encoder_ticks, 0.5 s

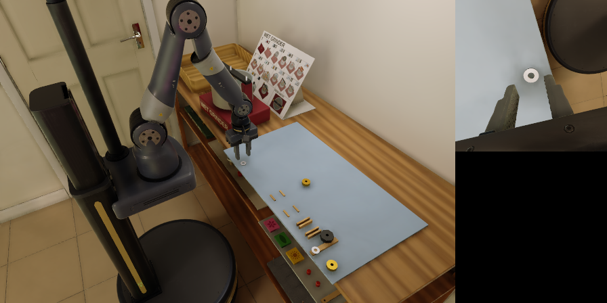R joints 11 34 117 -1 29 -99, 368 -60 58, 0 -1 -100, -100 3 0, 36. Torso joints 515. Base. Camera -44 -858 841, 31 70 -65, 89 -46 -7
2172,2432,3381,2041,2379,923,36,515,0,0,2048

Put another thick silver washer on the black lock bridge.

2173,2506,3381,2038,2306,929,36,515,0,0,2048
